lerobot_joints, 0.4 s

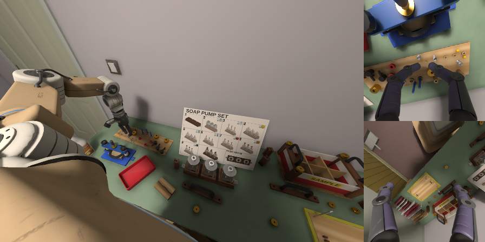R joints 157 46 -123 128 -79 44 104, 282 -314 356, 0 0 -100, 50 87 0, 126, tips 0 -74 146, 0 74 147. L joints 104 81 -125 80 -68 6 3, 279 610 77, -1 0 -100, -6 100 0, 16, tips 0 17 146, 0 -16 146. Torso joints 464. Base. Head 38 42. Camera 89 53 621, 59 45 -67, 61 -79 0
{"right_j1.pos": 157.0, "right_j2.pos": 46.1, "right_j3.pos": -123.0, "right_j4.pos": 128.4, "right_j5.pos": -78.9, "right_j6.pos": 43.7, "right_j7.pos": 103.5, "right_grip.pos": 100, "right_thumb_x.pos": 0.0, "right_thumb_y.pos": -74.4, "right_thumb_z.pos": 146.1, "right_index_x.pos": 0.0, "right_index_y.pos": 73.7, "right_index_z.pos": 146.7, "left_j1.pos": 104.0, "left_j2.pos": 81.2, "left_j3.pos": -125.5, "left_j4.pos": 79.8, "left_j5.pos": -67.6, "left_j6.pos": 6.1, "left_j7.pos": 2.5, "left_grip.pos": 13, "left_thumb_x.pos": 0.0, "left_thumb_y.pos": 16.8, "left_thumb_z.pos": 146.2, "left_index_x.pos": 0.0, "left_index_y.pos": -15.7, "left_index_z.pos": 146.1, "t1.pos": 464.5, "forward.pos": 0.0, "left.pos": 0.0, "turn_left.pos": 0.0, "pan.pos": 37.6, "tilt.pos": 42.1}

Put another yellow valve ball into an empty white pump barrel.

{"right_j1.pos": 157.0, "right_j2.pos": 46.1, "right_j3.pos": -123.1, "right_j4.pos": 128.4, "right_j5.pos": -78.9, "right_j6.pos": 43.6, "right_j7.pos": 103.5, "right_grip.pos": 100, "right_thumb_x.pos": 0.0, "right_thumb_y.pos": -74.4, "right_thumb_z.pos": 146.1, "right_index_x.pos": 0.0, "right_index_y.pos": 73.6, "right_index_z.pos": 146.8, "left_j1.pos": 91.4, "left_j2.pos": 74.8, "left_j3.pos": -128.2, "left_j4.pos": 50.9, "left_j5.pos": -58.2, "left_j6.pos": 23.0, "left_j7.pos": -3.3, "left_grip.pos": 13, "left_thumb_x.pos": 0.0, "left_thumb_y.pos": 16.2, "left_thumb_z.pos": 146.3, "left_index_x.pos": 0.0, "left_index_y.pos": -15.4, "left_index_z.pos": 146.1, "t1.pos": 464.5, "forward.pos": 0.0, "left.pos": 0.0, "turn_left.pos": 0.0, "pan.pos": 37.6, "tilt.pos": 42.1}
